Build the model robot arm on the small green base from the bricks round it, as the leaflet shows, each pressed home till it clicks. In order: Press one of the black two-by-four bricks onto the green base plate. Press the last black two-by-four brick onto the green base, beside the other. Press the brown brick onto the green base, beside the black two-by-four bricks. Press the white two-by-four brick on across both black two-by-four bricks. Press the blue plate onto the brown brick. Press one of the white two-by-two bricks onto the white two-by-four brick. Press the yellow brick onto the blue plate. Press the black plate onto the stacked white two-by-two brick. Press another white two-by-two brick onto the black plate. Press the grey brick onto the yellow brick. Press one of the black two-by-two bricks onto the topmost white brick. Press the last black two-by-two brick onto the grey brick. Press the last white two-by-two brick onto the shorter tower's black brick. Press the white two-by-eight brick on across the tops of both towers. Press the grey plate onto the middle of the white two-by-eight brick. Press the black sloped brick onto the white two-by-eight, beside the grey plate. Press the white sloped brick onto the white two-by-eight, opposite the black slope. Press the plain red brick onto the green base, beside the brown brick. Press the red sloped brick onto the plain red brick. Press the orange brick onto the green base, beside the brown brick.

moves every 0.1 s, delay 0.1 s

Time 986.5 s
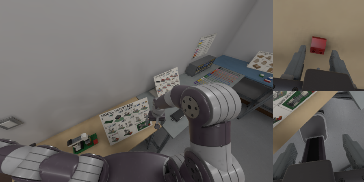C543 R530656332500600500600500502094e541544289 L333712283498600509402500478049e376598273

L501499500500500500500
hold
hold
L502506497
L504512495
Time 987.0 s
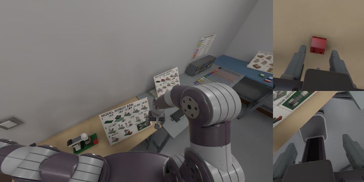C543 R530656332500600500600500502094e541544289 L333712283498600509402500478049e376599273

L503515496
L502515499
L501510500
L501504500
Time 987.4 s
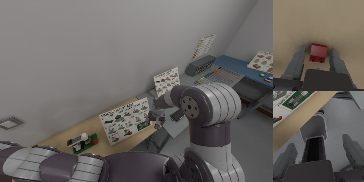C543 R530656332500600500600500502094e541544289 L334719282498600509402500478049e375604273

hold
hold
L501499499
L501499499500500500473
